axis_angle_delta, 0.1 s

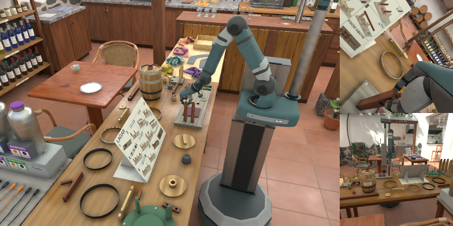R -13 -441 167, -17 -1 -98, 5 -100 0, 7, tips 15 30 124, 16 59 126, 7 45 63. Base. Camera 1319 -104 1049, -78 -26 -57, -32 95 0

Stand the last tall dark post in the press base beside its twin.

position: 0.0 0.0 0.0; rotation: -0.08 -0.79 0.60 0.1; gripper: 0.5; thumb: 0.0 -0.1 0.0; index: 0.0 0.1 0.0
base: 0.0 0.0 0.0
